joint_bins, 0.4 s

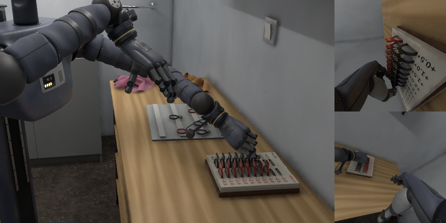R joints 107 40 -76 116 -104 97 -107, 495 -119 314, 0 0 -100, 100 0 0, 96, tips 15 -12 123, 21 106 124, 4 106 125, -13 107 122, -28 104 102. L joints 65 27 -76 77 23 -37 -12, 752 112 72, 74 33 -59, -42 91 -2, 13, tips 15 -27 124, 15 -66 126, 7 -45 65, -10 -41 58, -22 -41 52. Torso joints 638. Base. Camera 803 -914 627, -29 87 -39, 95 32 3

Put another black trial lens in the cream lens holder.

128 128 128 128 128 128 128 255 128 128 128 128 128 128 128 128 128 128 128 128 128 128 128 131 129 127 130 135 126 126 44 128 128 128 128 127 128 128 129 134 128 129 133 128 128 131 128 128 128 128
